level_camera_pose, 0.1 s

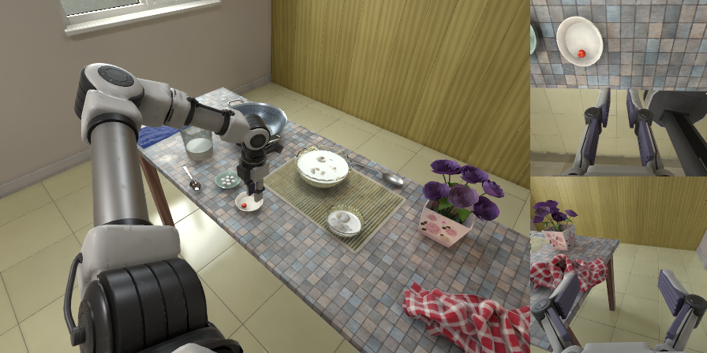R 593 540 -44, 49 13 86, 87 -2 -49, 96. L -32 609 608, -1 100 5, 68 4 -73, 22. Camera 768, 0 67 75, 100 0 0
R648635239549513586587498451096 L492652402499600505568504427022

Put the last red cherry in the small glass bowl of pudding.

R648635239549513587587498451096 L488662412506599512574503432022
